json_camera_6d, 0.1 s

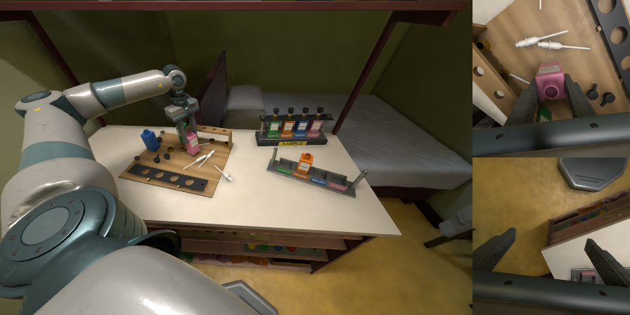R 450 158 262, 0 72 70, -83 -39 40, 128. L -212 -91 726, 1 72 70, -61 55 -57, 45. Base. Head 34 44. Camera 554, 0 -72 -70
{"right": {"position": [0.450, 0.158, 0.262], "rotation": [-0.560, 0.577, -0.595, -0.829, -0.390, 0.402], "gripper": 0.128}, "left": {"position": [-0.212, -0.091, 0.726], "rotation": [0.792, 0.421, -0.443, -0.611, 0.553, -0.566], "gripper": 0.045}, "base": [0.000, 0.000, 0.000], "head": [0.594, 0.769]}

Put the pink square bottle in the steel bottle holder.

{"right": {"position": [0.450, 0.158, 0.262], "rotation": [-0.560, 0.578, -0.594, -0.829, -0.390, 0.402], "gripper": 0.128}, "left": {"position": [-0.144, -0.078, 0.687], "rotation": [0.693, 0.502, -0.518, -0.721, 0.479, -0.500], "gripper": 0.041}, "base": [0.000, 0.000, 0.000], "head": [0.593, 0.769]}
